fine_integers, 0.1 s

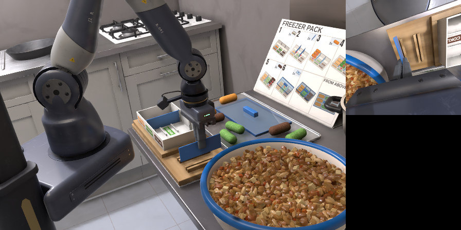R 252 -254 855, 0 0 -100, 54 84 0, 2. Base. Camera -454 -709 1347, 72 55 -43, 54 -83 -14
25238,-25412,85538,-8895,-30119,13,195,0,0,0

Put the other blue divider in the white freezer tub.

26409,-23437,88322,-8916,-30116,-26,0,21,11,1
